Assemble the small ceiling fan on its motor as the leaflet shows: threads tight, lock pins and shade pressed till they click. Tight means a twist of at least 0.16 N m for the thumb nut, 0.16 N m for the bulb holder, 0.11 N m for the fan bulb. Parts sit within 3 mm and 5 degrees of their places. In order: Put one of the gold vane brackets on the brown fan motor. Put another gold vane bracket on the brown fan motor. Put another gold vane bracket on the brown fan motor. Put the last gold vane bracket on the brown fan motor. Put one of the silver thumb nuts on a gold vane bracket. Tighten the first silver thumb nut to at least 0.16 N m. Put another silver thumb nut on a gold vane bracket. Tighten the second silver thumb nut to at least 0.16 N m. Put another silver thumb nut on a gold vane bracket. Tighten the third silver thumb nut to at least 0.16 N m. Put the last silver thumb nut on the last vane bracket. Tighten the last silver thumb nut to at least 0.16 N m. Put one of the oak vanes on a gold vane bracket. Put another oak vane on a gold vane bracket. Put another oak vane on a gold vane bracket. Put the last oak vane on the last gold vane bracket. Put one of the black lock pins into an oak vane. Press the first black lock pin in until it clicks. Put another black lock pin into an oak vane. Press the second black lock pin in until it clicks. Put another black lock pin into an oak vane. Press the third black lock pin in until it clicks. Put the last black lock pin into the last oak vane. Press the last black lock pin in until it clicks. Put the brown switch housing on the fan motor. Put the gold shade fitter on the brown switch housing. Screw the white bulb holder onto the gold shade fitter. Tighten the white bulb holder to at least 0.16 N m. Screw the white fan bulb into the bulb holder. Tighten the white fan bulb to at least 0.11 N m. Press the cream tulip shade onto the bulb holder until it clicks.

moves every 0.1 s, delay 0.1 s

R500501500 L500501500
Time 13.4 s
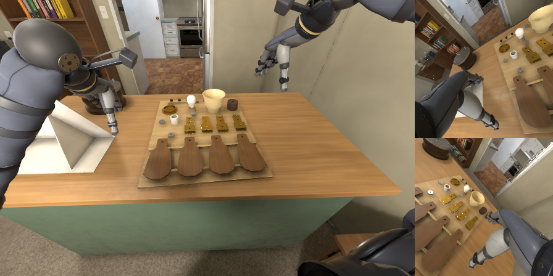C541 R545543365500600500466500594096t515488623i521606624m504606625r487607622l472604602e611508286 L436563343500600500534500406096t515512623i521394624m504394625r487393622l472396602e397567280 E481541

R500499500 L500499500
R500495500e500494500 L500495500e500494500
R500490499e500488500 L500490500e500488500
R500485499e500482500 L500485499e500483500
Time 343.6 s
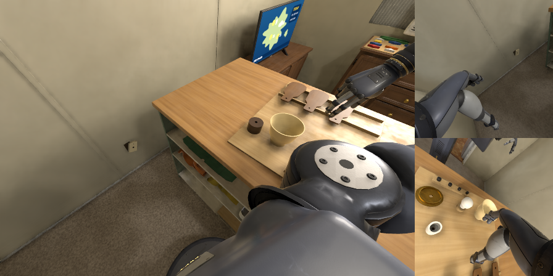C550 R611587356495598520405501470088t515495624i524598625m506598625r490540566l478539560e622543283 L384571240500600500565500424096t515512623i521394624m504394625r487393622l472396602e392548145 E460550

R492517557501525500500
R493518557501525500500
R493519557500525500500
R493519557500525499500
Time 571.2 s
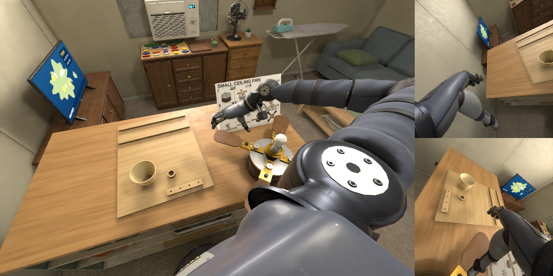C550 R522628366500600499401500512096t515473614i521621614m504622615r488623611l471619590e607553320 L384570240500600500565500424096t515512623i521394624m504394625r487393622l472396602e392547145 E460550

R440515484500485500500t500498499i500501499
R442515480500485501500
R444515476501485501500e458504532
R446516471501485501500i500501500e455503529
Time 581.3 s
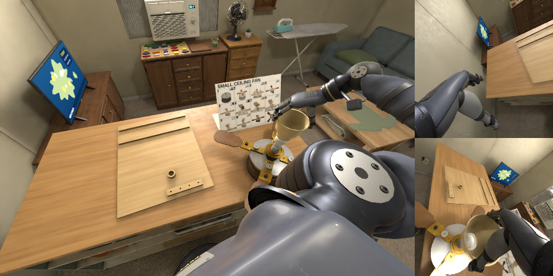C550 R578605356500600500406500535096t515483620i521609622m504601626r488599622l472600605e623558275 L384570240500600500565500424096t515512623i521394624m504394625r487393622l472396602e392547145 E460550

hold
hold
hold
R498510500
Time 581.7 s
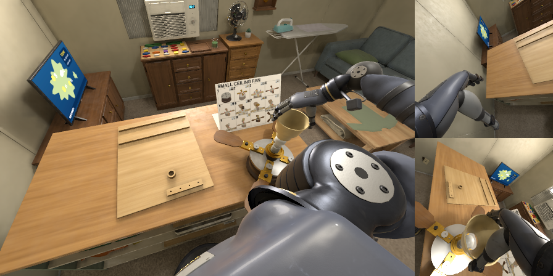C550 R578605356500600500406500535096t515483620i521609622m504601626r488599622l472600605e623557275 L384570240500600500565500424096t515512623i521394624m504394625r487393622l472396602e392547145 E460550

R497519499
R497525499
R499527500e499507503
R500528500e499509503
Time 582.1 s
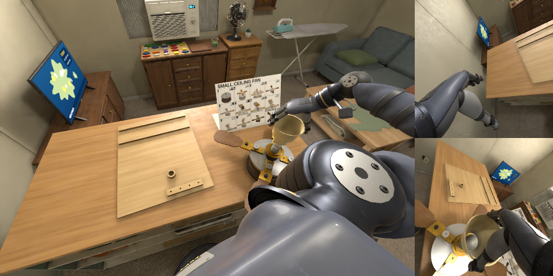C550 R577613356500600500406500535096t515483620i521609622m504601626r488599622l472600605e623558276 L384570240500600500565500424096t515512623i521394624m504394625r487393622l472396602e392547145 E460550

R500528500e499508503
R500527499
R500524500500500500500
R500514500
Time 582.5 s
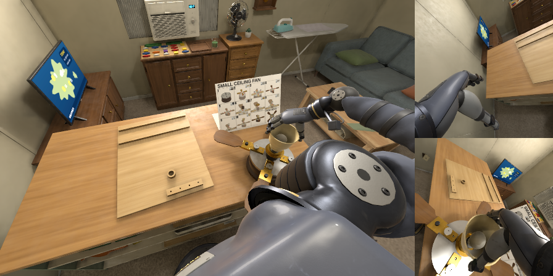C550 R577624356500600499406500535096t515483620i521609622m504601626r488599622l472600605e622561277 L384570240500600500565500424096t515512623i521394624m504394625r487393622l472396602e392547145 E460550

R500505500
hold
hold
hold
R500502500
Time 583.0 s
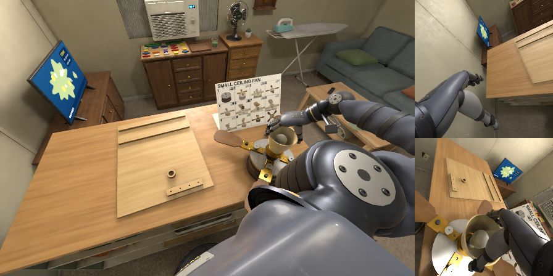C550 R577627356500600499406500535096t515483620i521609622m504601626r488599622l472600605e622561277 L384570240500600500565500424096t515512623i521394624m504394625r487393622l472396602e392547145 E460550

R501503501
R501503501
R500504500
R500505500
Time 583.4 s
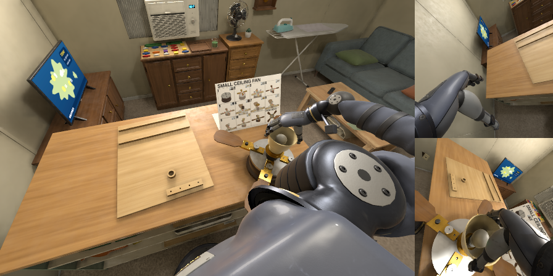C550 R577628356500600499406500535096t515483620i521609622m504601626r488599622l472600605e622562278 L384570240500600500565500424096t515512623i521394624m504394625r487393622l472396602e392547145 E460550

R500506500
hold
hold
R501503498
R502502498
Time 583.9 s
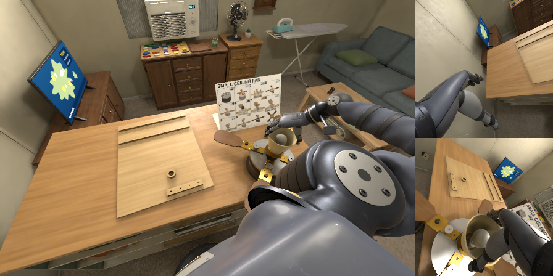C550 R577629357500600500406500535096t515483620i521609622m504601626r488599622l472600605e622562278 L384570240500600500565500424096t515512623i521394624m504394625r487393622l472396602e392547145 E460550

R503502499
R502502501
R501502502
R500502502
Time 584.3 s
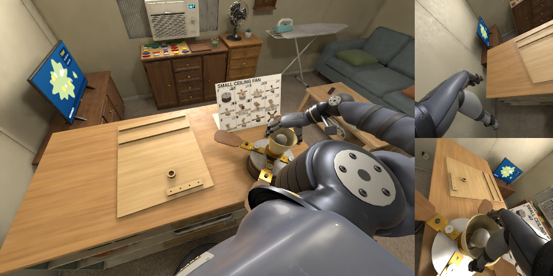C550 R578629356500600500406500535096t515483620i521609622m504601626r488599622l472600605e622562278 L384570240500600500565500424096t515512623i521394624m504394625r487393622l472396602e392547145 E460550

R499502500
R498501499i499493502m501492500r500498500e500502498
R497501499e500503498
R498502498
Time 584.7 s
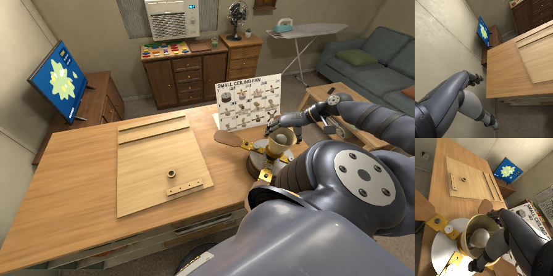C550 R577629357500600499406500535096t515483620i521609622m504601626r488599622l472600605e622562278 L384570240500600500565500424096t515512623i521394624m504394625r487393622l472396602e392547145 E460550

hold
R500502498
R502502498
hold
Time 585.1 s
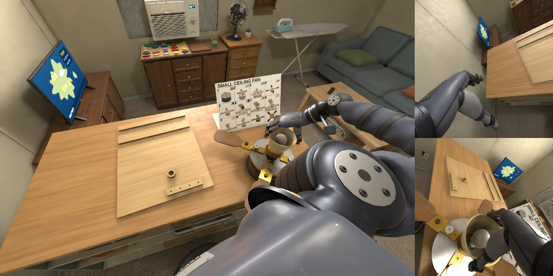C550 R577628356500600500406500535096t515483620i521608622m504601625r488599622l472600605e622562278 L384569240500600500565500424096t515512623i521394624m504394625r487393622l472396602e392547145 E460550

R501503500
R500504501
hold
hold
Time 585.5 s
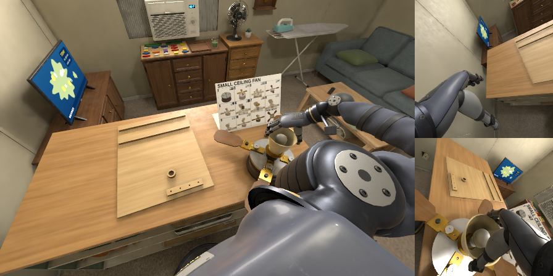C550 R577628356500600500407500535096t515483620i521608622m504601625r488599622l472600605e622562278 L384569240500600500565500424096t515512623i521394624m504394625r487393622l472396602e392547145 E460550

R500498500
R500494500
R500495500
R500498500
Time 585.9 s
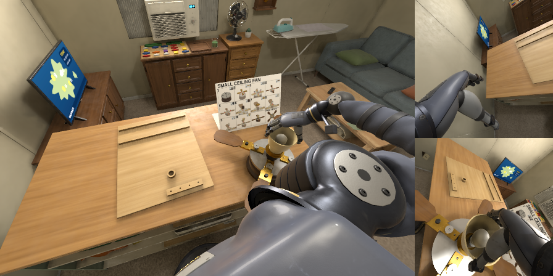C550 R577627356500600499406500535096t515483620i521608622m504601625r488599622l472600605e622561277 L384569240500600500565500424096t515512623i521394624m504394625r487393622l472396602e392547145 E460550

hold
hold
hold
R499503500
R499505500
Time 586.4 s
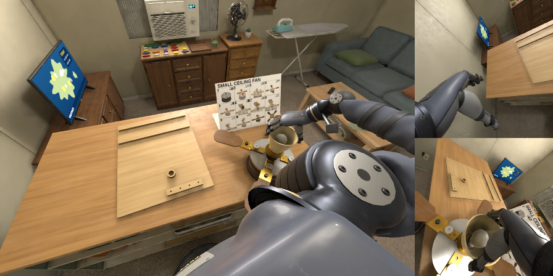C550 R577627356500600499406500535096t515483620i521608622m504601625r488599622l472600605e622561277 L384569240500600500565500424096t515512623i521394624m504394625r487393622l472396602e392547145 E460550

R500506500
R500506500
R500504500
hold
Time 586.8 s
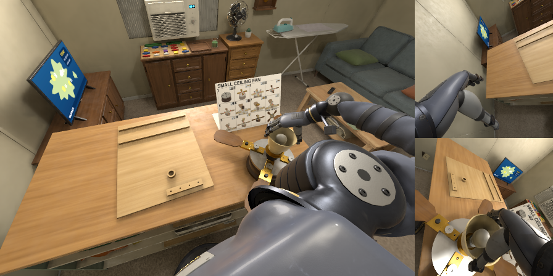C550 R577628356500600500406500535096t515483620i521608622m504601625r488599622l472600605e622561278 L384569240500600500565500424096t515512623i521394624m504394625r487393622l472396602e392547145 E460550

hold
R501502499
R502501498
R502501499
R501501501
R500501502
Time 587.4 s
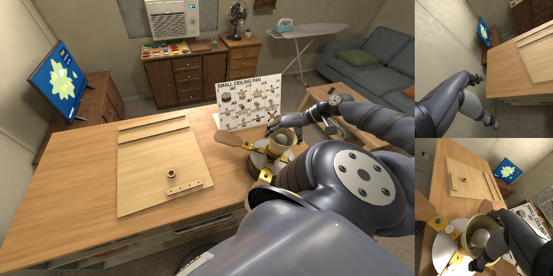C550 R578628356500600500406500535096t515483620i521609622m504601625r488600622l472600605e622561277 L384569240500600500565500424096t515512623i521394624m504394625r487393622l472396602e392547145 E460550

R499501502
hold
R498501500
R497501499
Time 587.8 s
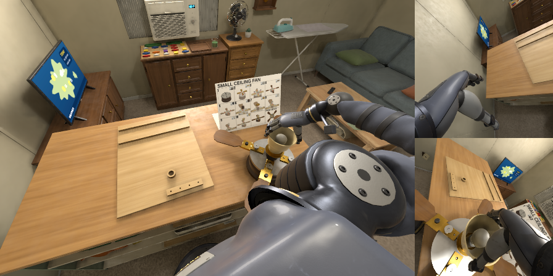C550 R577628357500600499406500535096t515483620i521609622m504601625r488600622l472600605e622561278 L384569240500600500565500424096t515512623i521394624m504394625r487393622l472396602e392547145 E460550

R498501498
R499500497e500502496
R501500497e500504494
R502501499
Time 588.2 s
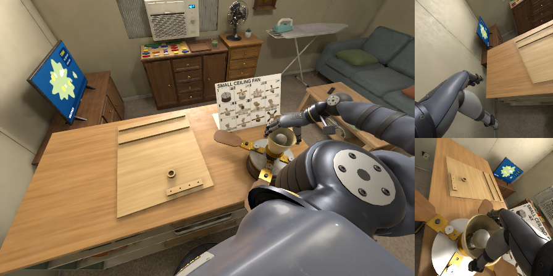C550 R577629356500600500406500535096t515483620i521608622m504601625r488600622l472600605e622561278 L384569240500600500565500424096t515512623i521394624m504394625r487393622l472396602e392547145 E460550

R502501500
R501502501
R500502501
R499502501
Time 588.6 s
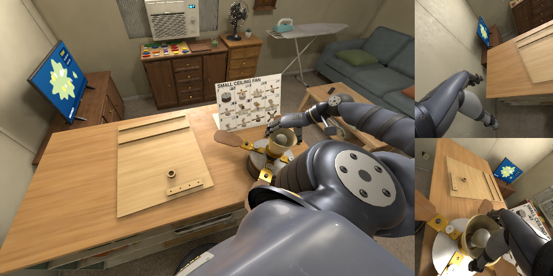C550 R577629356500600500406500535096t515483620i521608622m504601625r488600622l472600605e622562277 L384570240500600500565500424096t515512623i521394624m504394625r487393622l472396602e392547145 E460550

hold
hold
hold
R500503500
R500505500
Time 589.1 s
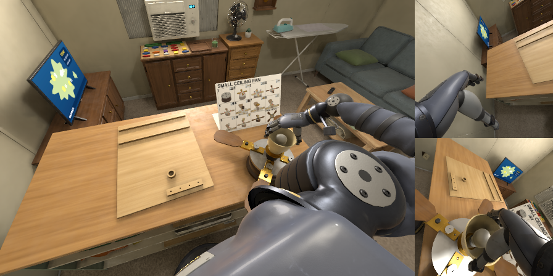C550 R577629356500600499406500535096t515483620i521608622m504601625r488600622l472600605e622562278 L384570240500600500565500424096t515512623i521394624m504394625r487393622l472396602e392547145 E460550

R500506500
R500506500
hold
hold
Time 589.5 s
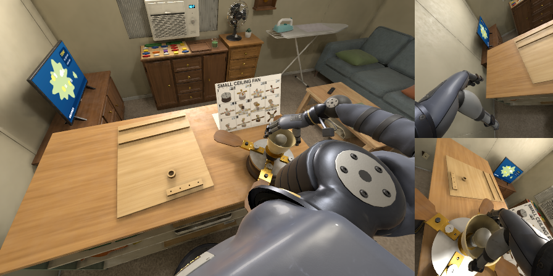C550 R577631356500600500406500535096t515483620i521608622m504601625r488599622l472600605e622563278 L384570240500600500565500424096t515512623i521394624m504394625r487393622l472396602e392547145 E460550

hold
R499500499
R499498499
hold
hold
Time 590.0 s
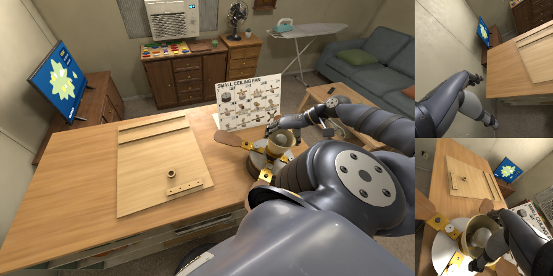C550 R577631356500600499406500535096t515483620i521608622m504601625r488599622l472600605e622562278 L384570240500600500565500424096t515512623i521394624m504394625r487393622l472396602e392547145 E460550

hold
R499500499
R499501499t498505501i500495502m500494501
Rt499502501i500498501m500498501r500499500
Rt500499500i500501500m500501500r500501500l500501500
Rt500498499i500502499m500502500r500502500l500502499
Rt499498499i500503498m500503500r500503500l500503498
R500501500t504497498i500504497m500504500r500505500l500504498
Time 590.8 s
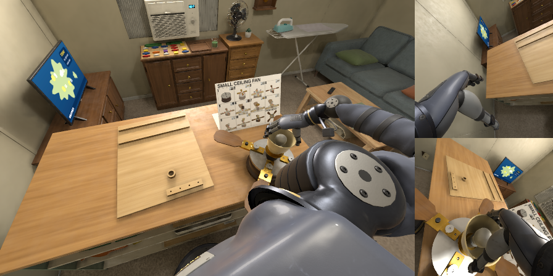C550 R577631356500600499407500535096t515480619i521611621m504603625r487601622l472600605e622562278 L384570240500600500565500424096t515512623i521394624m504394625r487393622l472396602e392547145 E460550

Rt502490494i500513491m500520489r500515493l500516488
Rt500486489i500514490m500517489r500524486l498520484
Rt495491492i500510493
Rt498497496i500504497m500508494
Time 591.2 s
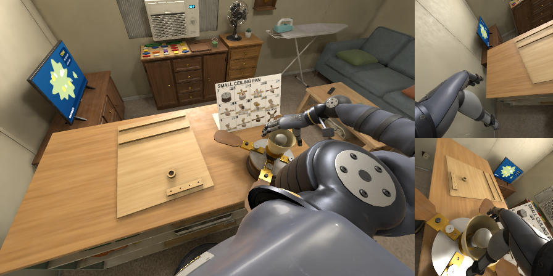C550 R577631356500600500406500535096t517470613i521622613m504619618r487616615l472613596e622562278 L384570240500600500565500424096t515512623i521394624m504394625r487393622l472396602e392547145 E460550

Rt500501500l499504495
hold
hold
R500488500
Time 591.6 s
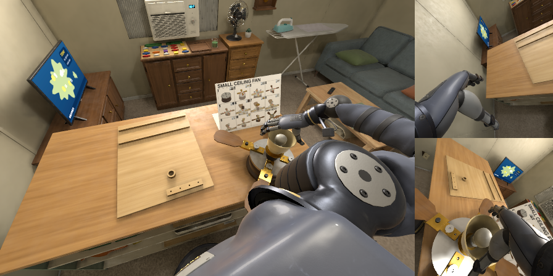C550 R577631356500600500406500535096t515467609i521626610m504626612r487627608l470620589e622562278 L384570240500600500565500424096t515512623i521394624m504394625r487393622l472396602e392547145 E460550

R498474501e501494496
R488470504e500495503
R476472509
R466476515
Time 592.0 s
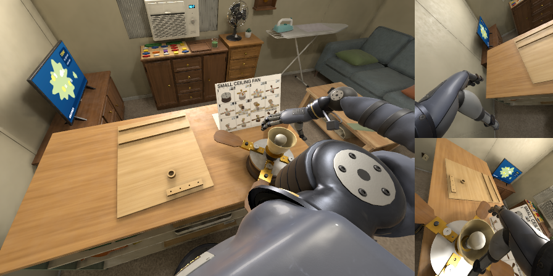C550 R575622357500600500407500536096t515467609i521626610m504627612r487627608l471620589e622561278 L384570240500600500565500424096t515512623i521394624m504394625r487393622l472396602e392547145 E460550

R460480518
R458481519e494496533
R459481518
R466484515
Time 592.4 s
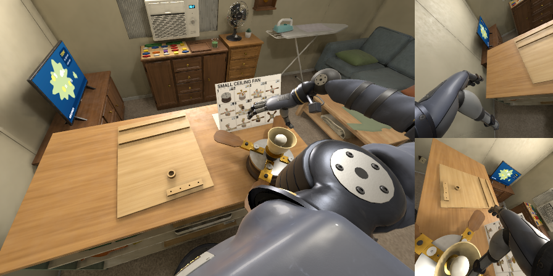C550 R559612364500600499406501535096t515467609i521626610m504627612r487627608l471620589e621557290 L384570240500600500565500424096t515512623i521394624m504394625r487393622l472396602e392547145 E460550

R473488511
R485494506
hold
hold
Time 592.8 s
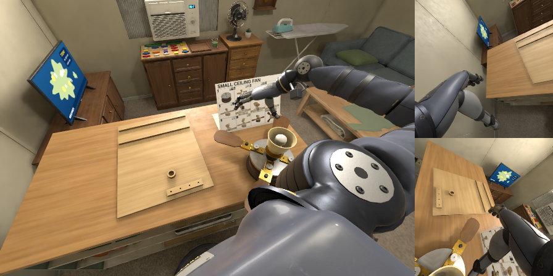C550 R547606369500600499406501535096t515467609i521626610m504627612r487627608l471620589e618555300 L384570240500600500565500424096t515512623i521394624m504394625r487393622l472396602e392547145 E460550

hold
hold
hold
hold
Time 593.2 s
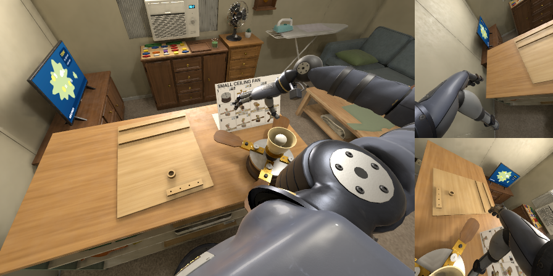C550 R547607369500600499406500535096t515467609i521626610m504627612r487627608l471620589e618555300 L384570240500600500565500424096t515512623i521394624m504394625r487393622l472396602e392547145 E460550

hold
hold
hold
hold
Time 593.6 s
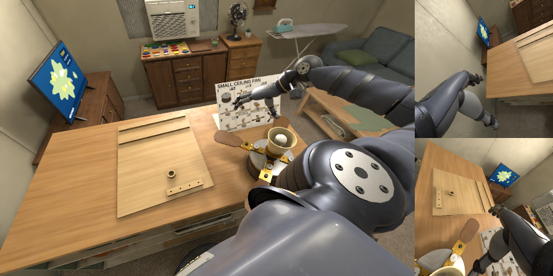C550 R547607369500600499406500535096t515467609i521626610m504627612r487627608l470620589e618555300 L384570240500600500565500424096t515512623i521394624m504394625r487393622l472396602e392547145 E460550

hold
hold
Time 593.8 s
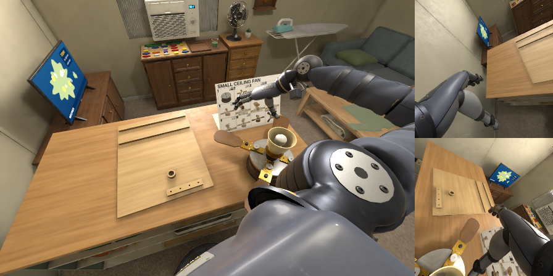C550 R547607369500600500406500535096t515467609i521626610m504627612r487627608l470620589e618555300 L384570240500600500565500424096t515512623i521394624m504394625r487393622l472396602e392547145 E460550

hold
hold
hold
hold
hold
hold
hold
hold
Rl500502498
done
